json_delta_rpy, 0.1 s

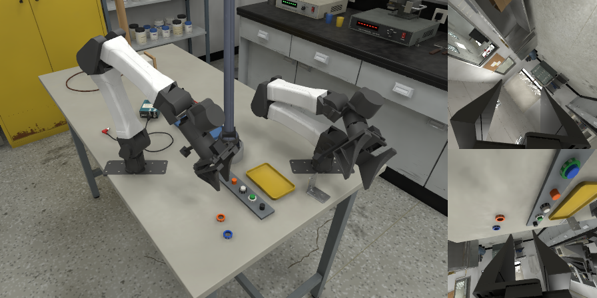R 217 -25 79, 32 56 -76, -80 59 10, 38. L 262 315 129, 97 -3 -22, -11 82 -57, 75. Camera 864 -23 694, -79 1 -61, 1 100 0

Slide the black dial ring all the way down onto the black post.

{"right": {"position": {"x": -7.7, "y": 13.4, "z": -1.4}, "rotation": {"roll": 0.4, "pitch": -2.4, "yaw": 2.6}}}
